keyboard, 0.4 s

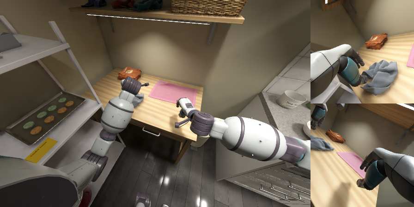R 165 540 434, -3 91 42, -5 -42 91, 40, tips 21 28 153, 30 88 154, 6 88 154. L -201 526 592, -15 96 22, 53 27 -81, 40, tips 21 -28 153, 30 -88 155, 6 -88 155. Base. Head 12 48. Camera 1507, 0 74 67, 100 0 0

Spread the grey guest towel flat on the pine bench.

B 2 0 0.0
